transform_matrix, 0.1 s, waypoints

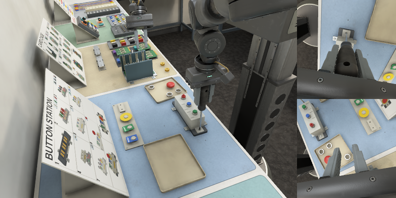R 431 -206 237, 19 52 -83, 94 -34 0, 24. L 362 144 162, 0 0 -100, 99 -14 0, 33. Base. Camera 717 589 617, -27 -73 -62, -91 40 -8
right matrix: 0.285 0.939 0.192 0.431 0.781 -0.343 0.521 -0.206 0.555 0.002 -0.832 0.237; gripper: 0.024
left matrix: 0.143 0.990 -0.005 0.362 0.990 -0.143 0.001 0.144 0.000 -0.005 -1.000 0.162; gripper: 0.033
base: 0.000 0.000 0.000

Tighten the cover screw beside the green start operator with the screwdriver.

right matrix: 0.284 0.939 0.194 0.431 0.780 -0.344 0.522 -0.206 0.557 0.003 -0.830 0.236
left matrix: 0.150 0.989 0.000 0.363 0.989 -0.150 0.000 0.144 0.000 0.000 -1.000 0.161; gripper: 0.000
